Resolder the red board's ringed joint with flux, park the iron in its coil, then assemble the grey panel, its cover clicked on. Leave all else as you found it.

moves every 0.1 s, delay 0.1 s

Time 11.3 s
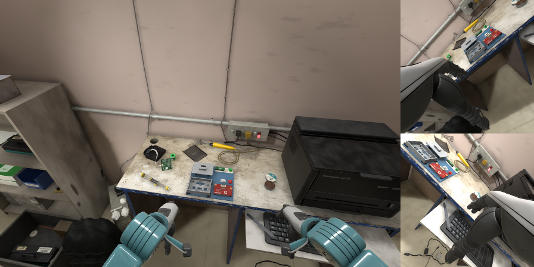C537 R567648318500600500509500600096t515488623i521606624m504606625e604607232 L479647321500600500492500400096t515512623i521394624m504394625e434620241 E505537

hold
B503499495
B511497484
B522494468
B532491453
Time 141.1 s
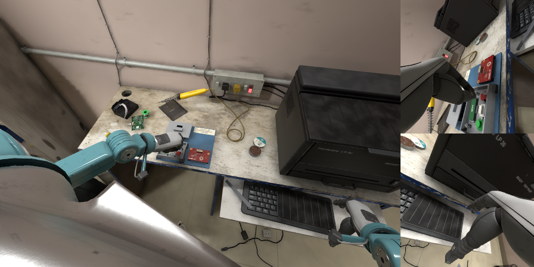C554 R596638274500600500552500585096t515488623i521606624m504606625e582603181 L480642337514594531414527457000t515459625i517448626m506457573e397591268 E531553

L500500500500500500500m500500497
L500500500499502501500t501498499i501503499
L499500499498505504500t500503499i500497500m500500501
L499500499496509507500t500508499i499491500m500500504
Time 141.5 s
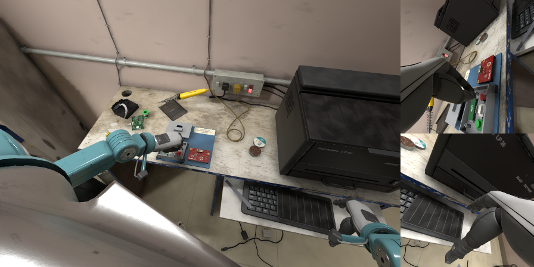C554 R596638274500600500552500585096t515488623i521606624m504606625e582603181 L479642337513595530413526458000t515459625i517448626m506457570e397590268 E531553

L500500498494513509500t500509500i499490500
L499500499494515511500m500500503
L498500499493515511500
L498500498493514511500t500501500i499499500
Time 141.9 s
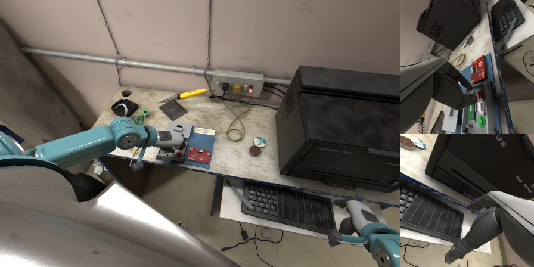C554 R592640276500600500552500586096t515488623i521606624m504606625e578605183 L474644337504598521404510473006t515468624i516438626m506457574e390585281 E531553

L498500498493515511500
L499501497493515511500
L499501498493515511500
L499501498493515511500
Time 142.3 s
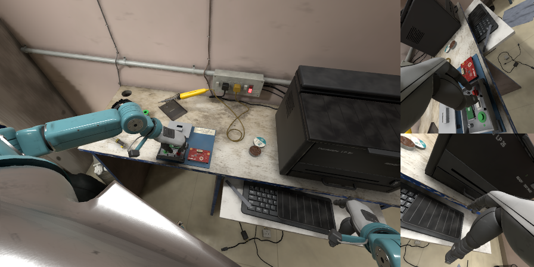C554 R592640276500600500552500586096t515488623i521606624m504606625e578605183 L473644335492599511400492493006t515468624i515438626m506457574e392580294 E531553

L499500498494515511500
L500500498494513509500
L500500498495510508500
L500501499497506505500
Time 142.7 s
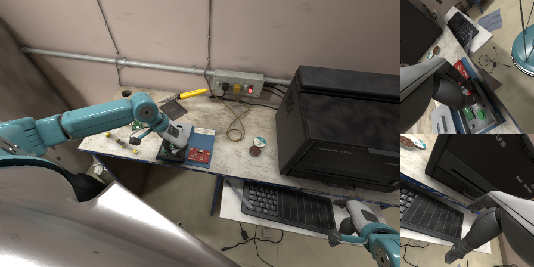C554 R592640276500600500552500586096t515488623i521606624m504606625e578605183 L472644334479598505403479515006t515468624i515438626m506457574e398581302 E531553

hold
L500500499
L500499500500500500500
hold
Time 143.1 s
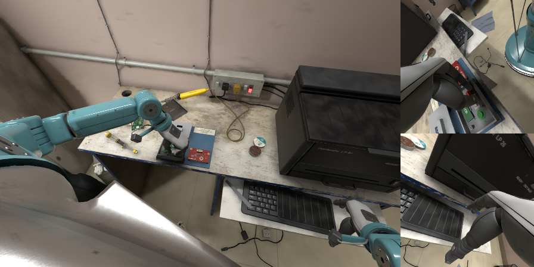C554 R592640276500600500552500586096t515488623i521606624m504606625e578605183 L472644334476597505405476519006t515468624i515438626m506457574e400581304 E531553

L500501501
L499504500
L499507501
L499509501
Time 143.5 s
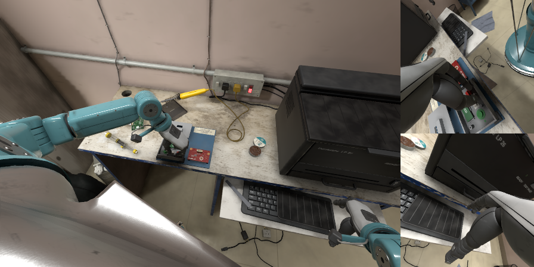C554 R592640276500600500552500586096t515488623i521606624m504606625e578605183 L472646334476597504405476519006t515468624i515438626m506457574e401582303 E531553

L500510501
L500508500
L500505501
hold
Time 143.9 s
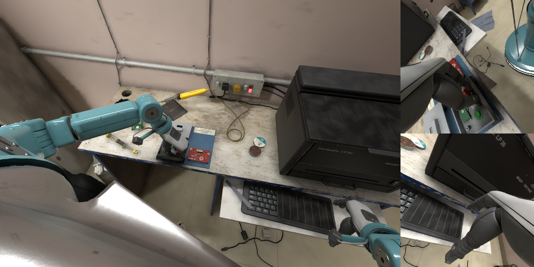C554 R592640276500600500552500586096t515488623i521606624m504606625e578605183 L472649335476597504405476519006t515468624i515438626m506457574e401583303 E531553

L500500502
L501499503
L501498504
L501497504
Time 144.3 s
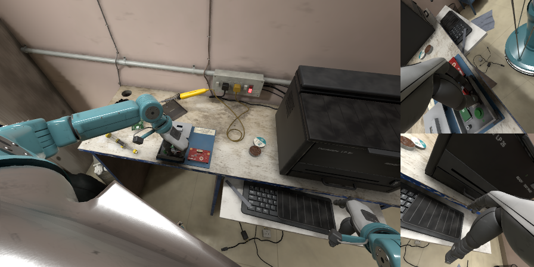C554 R596638274500600500552500585096t515488623i521606624m504606625e582603181 L476647335476597505405476520006t515468624i515438626m506457574e406581303 E531553

L500497504
hold
hold
hold
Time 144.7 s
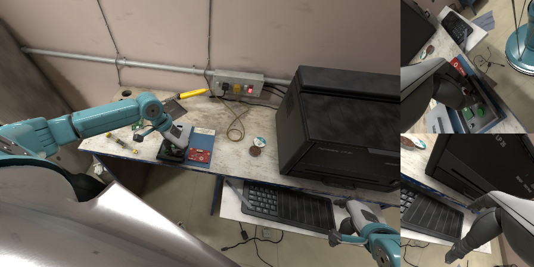C554 R596638274500600500552500585096t515488623i521606624m504606625e582603181 L476646336477597505405476520005t515468624i516439625m506457574e406581304 E531553

Li500498500
hold
L500500501
L501499502i499498501
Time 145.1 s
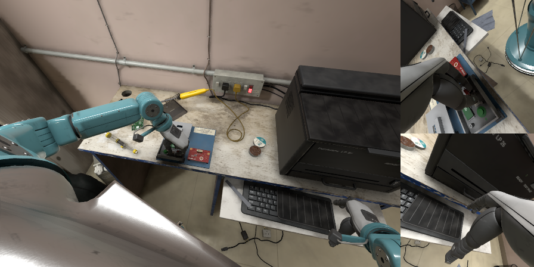C554 R596638274500600500552500585096t515488623i521606624m504606625e582603181 L476646336476597505405476520006t515468624i516439625m506457574e406581304 E531553

L501498503i499498501
L501498503
L501497503
L501497504
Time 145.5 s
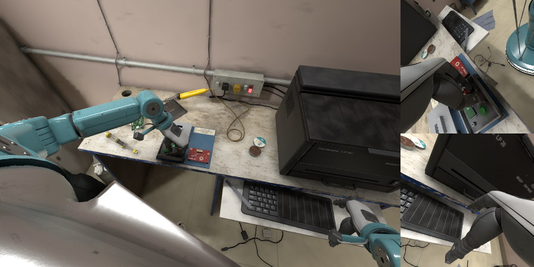C554 R592640276500600500552500586096t515488623i521606624m504606625e578605183 L472647338476597505405476519006t515468624i515437626m506457574e403583304 E531553

L501498504i500501500
L501499504
L501499504
L501499505
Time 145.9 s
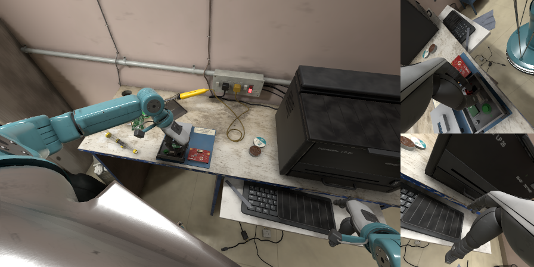C554 R592640276500600500552500586096t515488623i521606624m504606625e578605183 L473646339476597504405476519006t515468624i515438626m506457574e404583305 E531553

L501499505
L500500506
hold
L499502504i499498500
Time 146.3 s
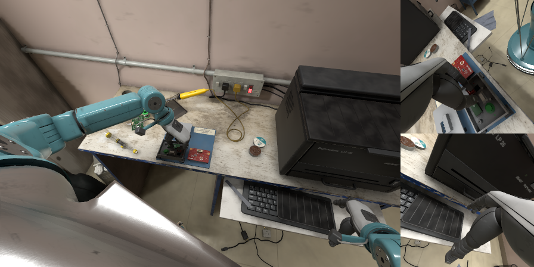C554 R596638274500600500552500585096t515488623i521606624m504606625e582603181 L478643340477597504405476520005t515468624i516440625m506457574e409581306 E531553

Li499497500
hold
Li499496500
Li499495501
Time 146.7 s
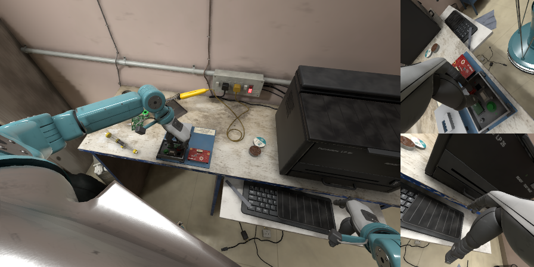C554 R596638274500600500552500585096t515488623i521606624m504606625e582603181 L478643341477597505405476520005t515468624i516441624m506457574e409581306 E531553

Li499495501
hold
Li499495501
Li499495502
hold
Li499494502
hold
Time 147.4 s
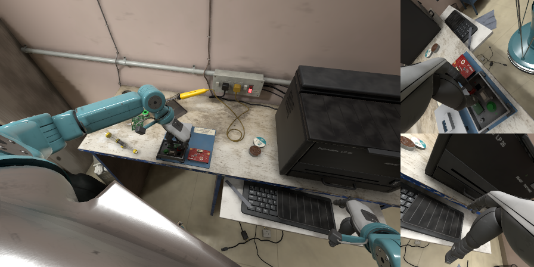C554 R596638274500600500552500585096t515488623i521606624m504606625e582603181 L478643341477597505405477520005t515468624i516440625m506457574e409581306 E531553

hold
hold
Li499493502
Li498493502
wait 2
Li498492501
hold
L499503500
L499501500i498492501
L499499501500500500500i498492501
L499497503500500498500
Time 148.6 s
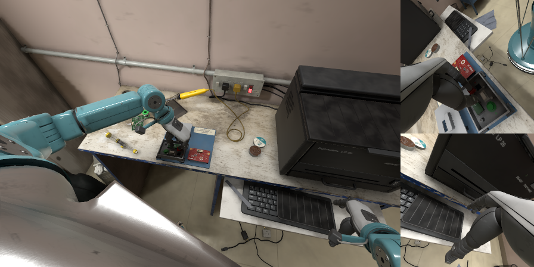C554 R596638274500600500552500585096t515488623i521606624m504606625e582603181 L478643341477597505405476520007t515468624i515437626m506457575e409581306 E531553

L500496506499500493500i500501500
L500497509497500489500i501505499
L500498509497500489500
L500499508498500490500i500504499
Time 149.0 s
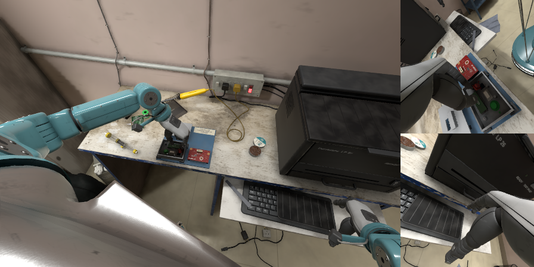C554 R592640276500600500552500586096t515488623i521606624m504606625e578605183 L473643343485599503403485519008t515468624i515434626m506457574e403582306 E531553

L500499505499500494500i500502500
L500500502
hold
hold
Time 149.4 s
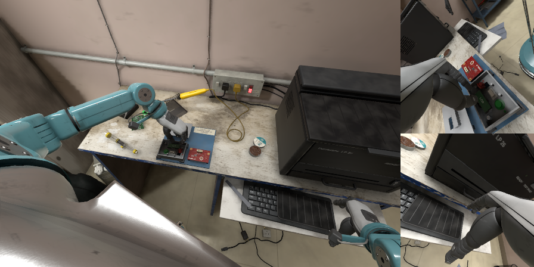C554 R596638274500600500552500585096t515488623i521606624m504606625e582603181 L478641345495600501402495520006t515468624i515438626m506457574e407580305 E531553

L500501496503500497500i500501500
L500502491506500495500t500498499i500503499
L500503484510501492500t501494498i501507498m500500498
L500504481512501490500t500499500i500501500m499500500
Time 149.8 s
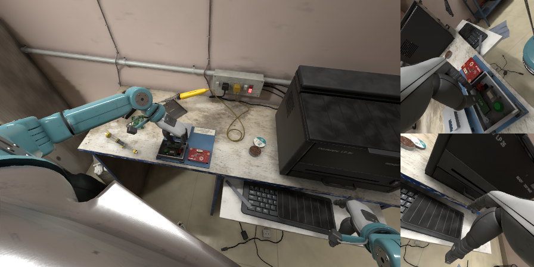C554 R592640275500600500552500586096t515488623i521606624m504606625e578605183 L474643343500600507402498519004t515467624i516440625m506457574e400582303 E531553

L500505481512501491500t500497499i500503499m500500499e480499475
L500506485510500492500t500495499i501505498m500500497
L500508492t500492498i501508497
L500509497502500498500m500500497
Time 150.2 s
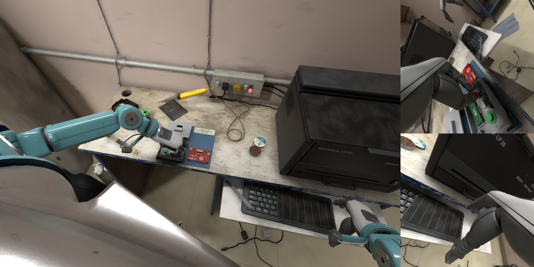C554 R596638274500600500552500585096t515488623i521606624m504606625e582603181 L479644336512597522403507521000t516462623i517446623m506457572e396579293 E531553

L501508500m500500497
L501507500t500507502i499491503m500500502
L501504501i499492503m500500502
L500501503m500499503
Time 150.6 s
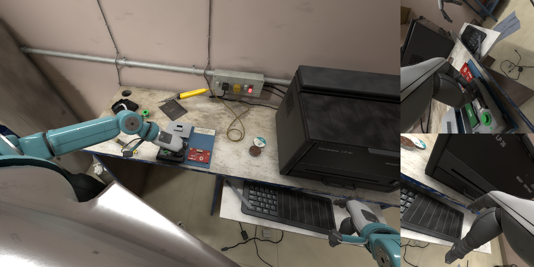C554 R592640276500600500552500586096t515488623i521606624m504606625e578605183 L475649337513596523403508521000t515463623i516444624m506457571e392583291 E531553

L500500504m500500502
L500500504m500500502
L500501503t499502501
L499501503i499499500m500500501
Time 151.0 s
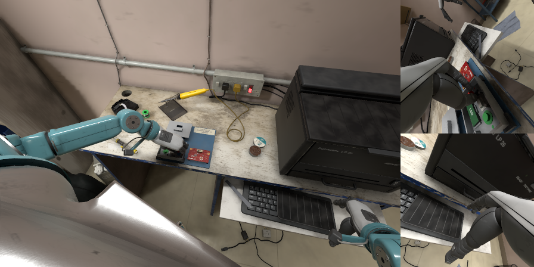C554 R592640276500600500552500586096t515488623i521606624m504606625e578605183 L475649338513597523403508521002t516465624i516440625m506457573e393583292 E531553

L499500501t499503501
L500499499
L500498498
L500497498t500504501
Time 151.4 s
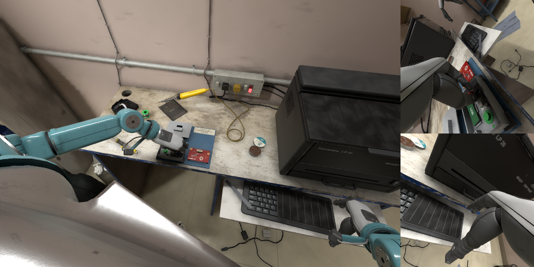C554 R592640276500600500552500586096t515488623i521606624m504606625e578605183 L475648338513597523403508521003t515466624i516440625m506456574e393583292 E531553

L500496499502501500500
L500495498505501499500t500501500
L500496497510502497500t500499500
L500497497514503496500
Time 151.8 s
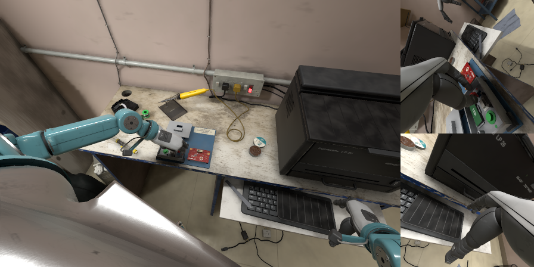C554 R592640275500600500552500586096t515488623i521606624m504606625e578605183 L475646338515594530403508523005t515468625i515440625m506456574e391582291 E531553

L500497497516503496500
L499498497515503497500
L499499498513503497500
L500499499510502498500
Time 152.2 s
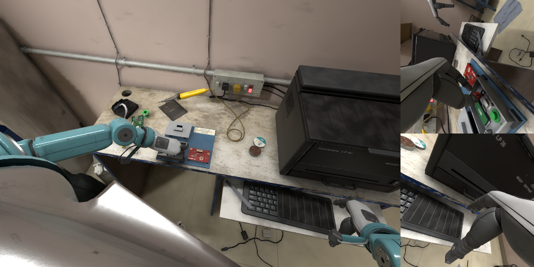C554 R592640276500600500552500586096t515488623i521606624m504606625e578605183 L475645337520586546404507528004t515467625i515440625m506456574e388581287 E531553

L500500499506501499500
hold
hold
hold
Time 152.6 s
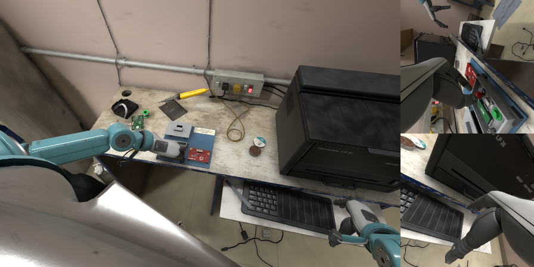C554 R592640276500600500552500586096t515488623i521606624m504606625e578605183 L475645337522582553405506530004t515467625i515440625m506456574e387580284 E531553

L500500500496499501500
L500500500492498502500
L500501501488497502500
L500501501486497503500
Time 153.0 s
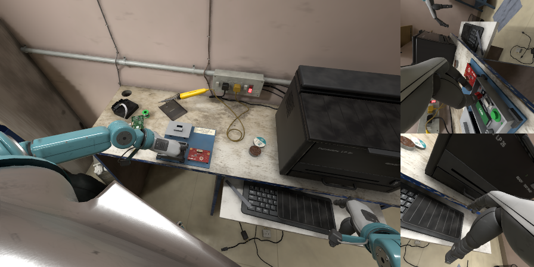C554 R592640276500600500552500586096t515488623i521606624m504606625e578605183 L475645337520586547404507528004t515467625i515440625m506456574e388580285 E531553

L500502501485497504500
L500502501487497503500
L500504501491498502500
L500506501495499501500
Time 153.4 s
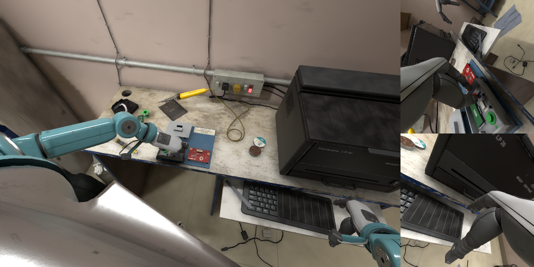C554 R592640276500600500552500586096t515488623i521606624m504606625e578605183 L475647337514595529403508522004t515467625i515440625m506456574e391581290 E531553

L500506501
L501505501
L500504501
L500502502500500501500
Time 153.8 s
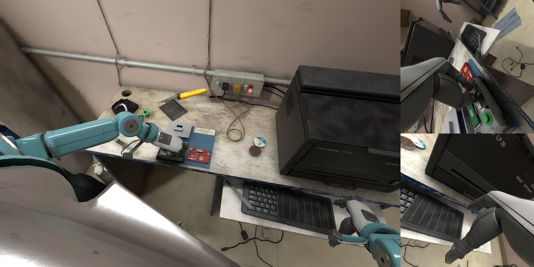C554 R592640276500600500552500586096t515488623i521606624m504606625e578605183 L475649337514595527403508522002t515466625i516441625m506456574e392583291 E531553

L500501502501499503500i500499500
L500501502501498506500t501502500
L499500501501498507500
L499499501502498507500i500498501
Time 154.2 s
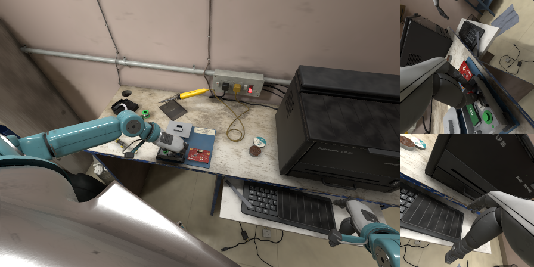C554 R592640276500600500552500586096t515488623i521606624m504606625e578605183 L475649338508596528402502520001t515464624i516441625m506456574e392583291 E531553

L498500500502498506500t500504500
L498500500501499504500
L498500500500499502500t500506501i500501500
hold
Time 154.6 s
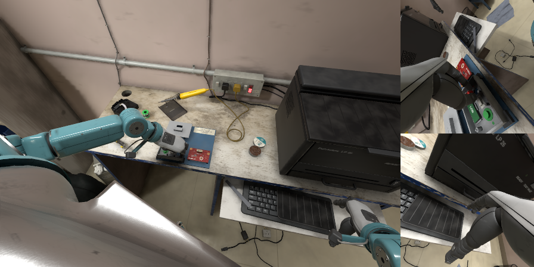C554 R592640276500600500552500586096t515488623i521606624m504606625e578605183 L474648338500595530402495518003t515465623i516439626m506456574e393583292 E531553

hold
hold
Lt500502501
L500499500t500501501
L500497499
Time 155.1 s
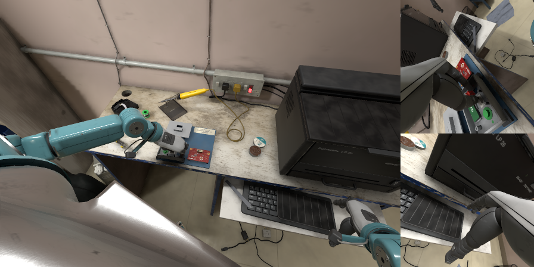C554 R592640276500600500552500586096t515488623i521606624m504606625e578605183 L474648338500595530402494517007t515470625i516440626m506456574e393583292 E531553

L501495499499499500500t501498500
L501493500498497499500
L502494501496494497500t500497499
L502496503493489495500
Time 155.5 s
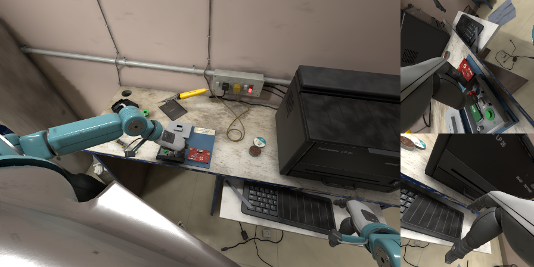C554 R592640276500600500552500586096t515488623i521606624m504606625e578605183 L474646338500596528401496514005t515468625i516440626m506456574e393583292 E531553

L502498504491486493500
L502499504490485493500
L502500504491486494500
L502500504493489495500
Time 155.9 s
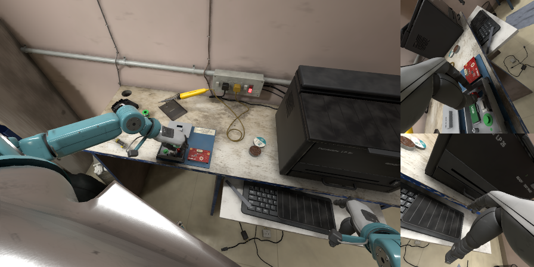C554 R592640276500600500552500586096t515488623i521606624m504606625e578605183 L475645339504599516400505495003t515466624i516440626m506456574e393584291 E531553

L501500503496493497500
L501500501
hold
L500500500500500500500
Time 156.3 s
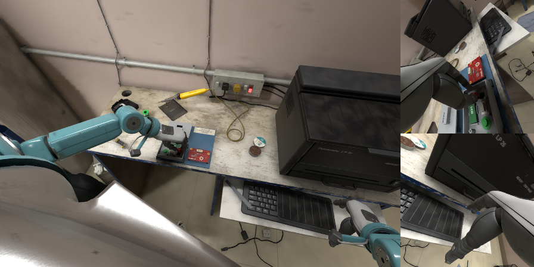C554 R592640276500600500552500586096t515488623i521606624m504606625e578605183 L476645340507599511401509486003t515466624i516440626m506456574e394585289 E531553

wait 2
L500503500
L500505500
L500506500
L500506499
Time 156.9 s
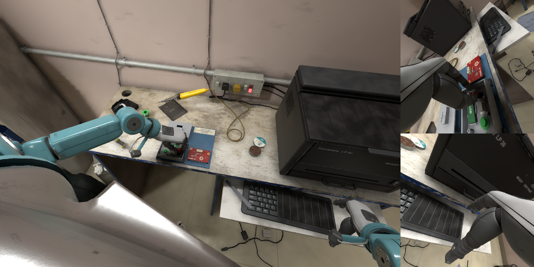C554 R592640276500600500552500586096t515488623i521606624m504606625e578605183 L476647340507599511401508486003t515466624i516440626m506456574e394586289 E531553

L500505499
L500504500
hold
hold
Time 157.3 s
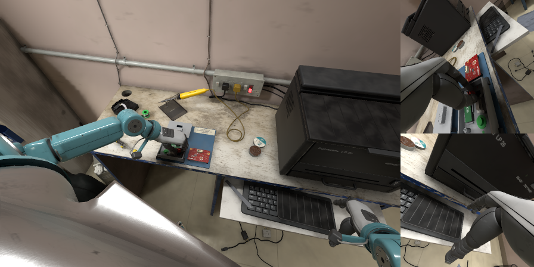C554 R592640276500600500552500586096t515488623i521606624m504606625e578605183 L476649339507599511401509486003t515466624i516440626m506456574e395587289 E531553

hold
L500501501
L501501501t500499501i500504500
L501501501t500497501i500506500
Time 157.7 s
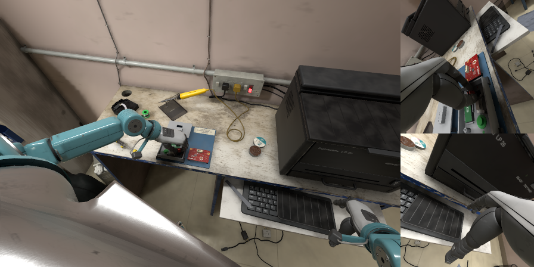C554 R592640276500600500552500586096t515488623i521606624m504606625e578605183 L476649340507599511401509486002t515466624i516440626m506456574e395587289 E531553

L500501501t500496500i501506500
L500501501t500498499
Lt500495498i501506498m500500499
Lt500491497i501510496m500500497
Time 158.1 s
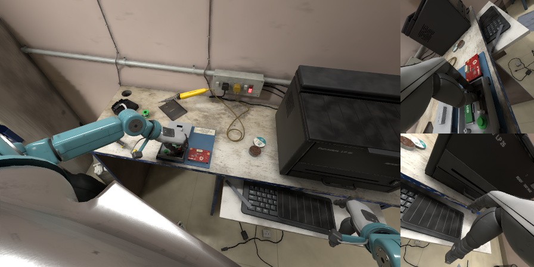C554 R596638274500600500552500585096t515488623i521606624m504606625e582603181 L480647339507599511401509486000t515465625i516444627m506456574e399585289 E531553

Lt501488496i502511495
Lm500500497
Li502511496m500500497
Lt501491497i501509497m500500497
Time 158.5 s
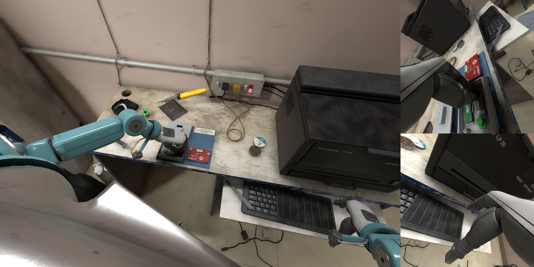C554 R596638274500600500552500585096t515488623i521606624m504606625e582603181 L480647339507599511401508486000t516464624i517445625m506456570e399585289 E531553

Lt501492498i501508497m500500497
Lt500491498i501510497m500500497
Lt500492498i501509497m500500497
Lt500490497i501510497m500500497
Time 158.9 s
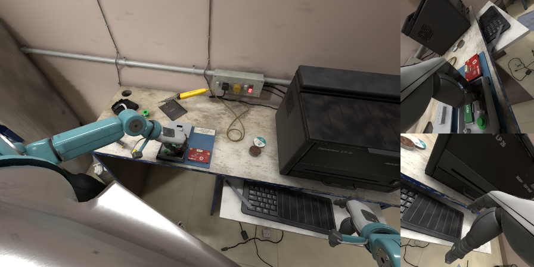C554 R596638274500600500552500585096t515488623i521606624m504606625e582603181 L480647339507599511401509486000t516464624i516445626m507456566e399585289 E531553

Lm500500497
L500501501499500500500t501489496i502511496
L499500501495502500500m500499498
L499499500491504500500
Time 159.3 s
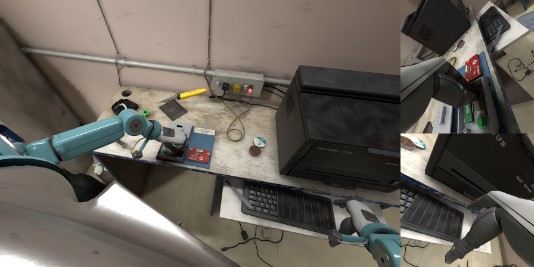C554 R596638274500600500552500585096t515488623i521606624m504606625e582603181 L480647339507599508401508487000t515464624i516445626m507456564e400585290 E531553

L499499500487506501500t501489497
L499499500484507501500t501492498i501507497
L500499502483507501500t501495499i501505499m500500501
L500499502483507501500m500501502
